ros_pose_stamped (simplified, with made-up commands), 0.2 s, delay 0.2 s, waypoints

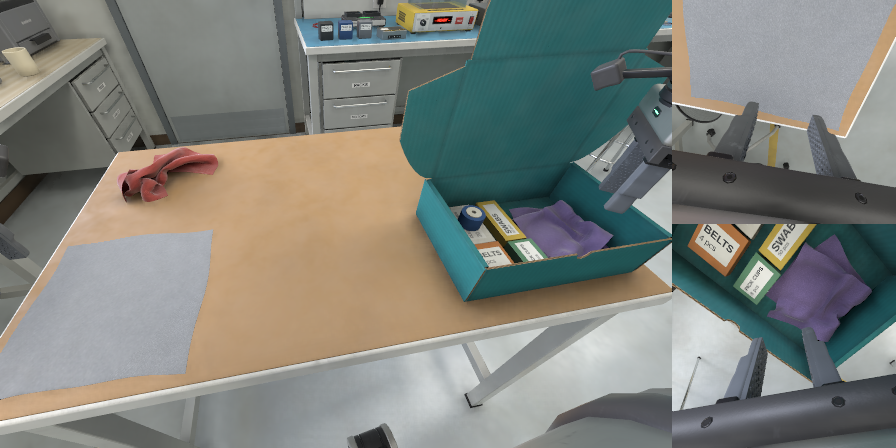R 290 -472 145, -1 1 -100, 73 -68 -1, 36. L 422 300 112, 0 0 -100, -99 12 0, 50. Base. Head -17 46. Camera 117 -24 392, 67 -21 -72, -30 -96 0
right_pose: {position: {x: 0.2903, y: -0.4722, z: 0.1449}, orientation: {x: -0.917, y: -0.399, z: 0.003, w: 0.006}}
right_gripper: {position: 0.0365}
left_pose: {position: {x: 0.4218, y: 0.3003, z: 0.1120}, orientation: {x: -0.665, y: 0.747, z: 0.000, w: 0.002}}
left_gripper: {position: 0.0502}
base: {forward: 0.0000, left: 0.0000, turn_left: 0.000}
head: {pan: -0.300, tilt: 0.801}

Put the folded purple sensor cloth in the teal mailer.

right_pose: {position: {x: 0.2837, y: -0.4742, z: 0.1335}, orientation: {x: -0.964, y: -0.266, z: 0.002, w: 0.006}}
right_gripper: {position: 0.0259}
left_pose: {position: {x: 0.4218, y: 0.2999, z: 0.1122}, orientation: {x: -0.665, y: 0.747, z: -0.003, w: 0.001}}
base: {forward: -0.0005, left: 0.0000, turn_left: 0.000}
